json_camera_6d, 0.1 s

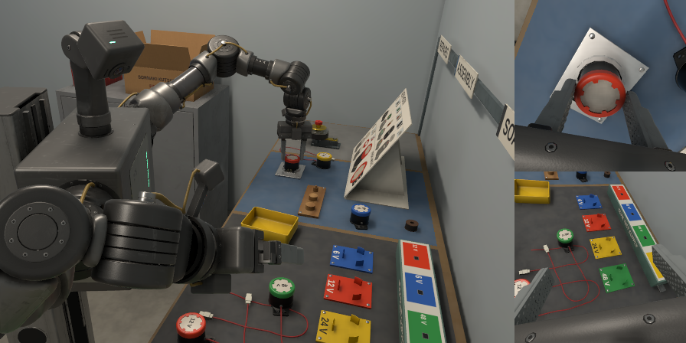R -3 114 560, 51 23 83, 86 -13 -49, 110. L 121 -52 1462, -4 90 43, 100 0 10, 53. Base. Camera 633, 4 -90 -43
{"right": {"position": [-0.003, 0.114, 0.560], "rotation": [0.000, -0.964, 0.265, 0.863, -0.134, -0.487], "gripper": 0.110}, "left": {"position": [0.121, -0.052, 1.462], "rotation": [-0.088, -0.431, 0.898, 0.995, -0.001, 0.096], "gripper": 0.053}, "base": [0.000, 0.000, 0.000]}

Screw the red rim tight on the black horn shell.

{"right": {"position": [-0.003, 0.114, 0.560], "rotation": [-0.001, -0.964, 0.265, 0.863, -0.134, -0.487], "gripper": 0.110}, "left": {"position": [0.121, -0.052, 1.462], "rotation": [0.445, -0.367, 0.817, 0.894, 0.225, -0.386], "gripper": 0.049}, "base": [0.000, 0.000, -0.001]}
